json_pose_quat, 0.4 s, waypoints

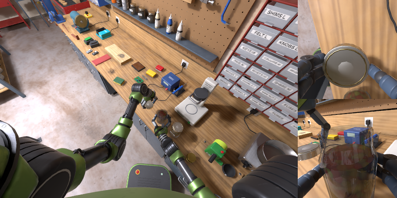R 484 -59 117, 99 -4 -14, -4 -100 0, 69, tips 0 -41 145, 12 45 146, -12 45 146. L 579 40 120, -2 2 -100, 52 -85 -3, 62, tips 0 39 145, 12 -41 147, -12 -41 147. Camera 103 5 919, 55 4 -84, 8 -100 0
{"right": {"position": [0.484, -0.059, 0.117], "rotation": [0.012, 0.753, -0.017, 0.657], "gripper": 0.069, "thumb": [0.000, -0.041, 0.145], "index": [0.012, 0.045, 0.146], "middle": [-0.012, 0.045, 0.146]}, "left": {"position": [0.579, 0.040, 0.120], "rotation": [0.013, -0.963, -0.269, 0.005], "gripper": 0.062, "thumb": [0.000, 0.039, 0.145], "index": [0.012, -0.041, 0.147], "middle": [-0.012, -0.041, 0.147]}}

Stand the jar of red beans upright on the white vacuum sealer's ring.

{"right": {"position": [0.560, -0.003, 0.097], "rotation": [-0.019, 0.753, 0.019, 0.657], "gripper": 0.054, "thumb": [0.000, -0.007, 0.135], "index": [0.012, 0.015, 0.141], "middle": [-0.012, 0.015, 0.141]}, "left": {"position": [0.630, 0.030, 0.186], "rotation": [0.023, -0.933, -0.359, 0.012], "gripper": 0.048, "thumb": [0.000, 0.005, 0.135], "index": [0.012, -0.011, 0.140], "middle": [-0.012, -0.012, 0.141]}}
